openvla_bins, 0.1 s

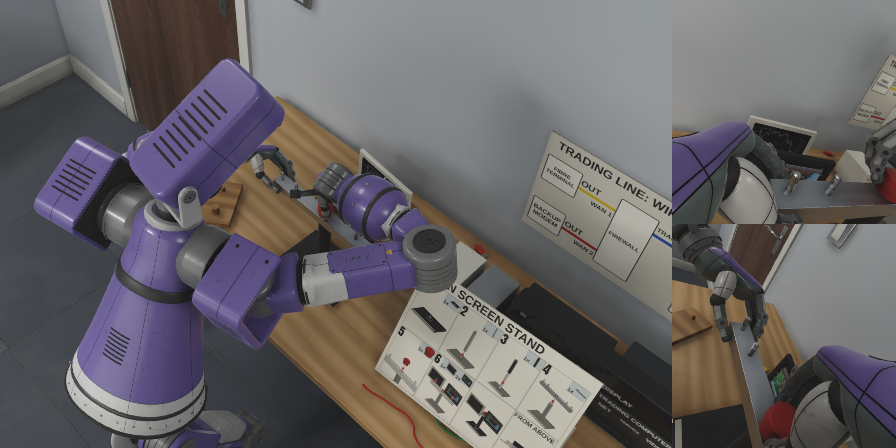R -24 -36 1723, -3 65 76, -1 -76 65, 32, tips 16 25 124, 24 72 125, 6 72 125, -10 42 57. L -128 -99 1816, 56 82 9, -71 53 -47, 28, tips 15 -25 124, 21 -68 125, 3 -68 125, -12 -63 121. Base. Camera 2320, 3 -64 -77

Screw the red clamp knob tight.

128 128 128 127 154 159 46 128 127 128 128 128 128 128 128 128 128 127 130 128 128 128 128 128 128 36 128 128 128 128 128 128 128 128 128 128 128 128 128 128 128
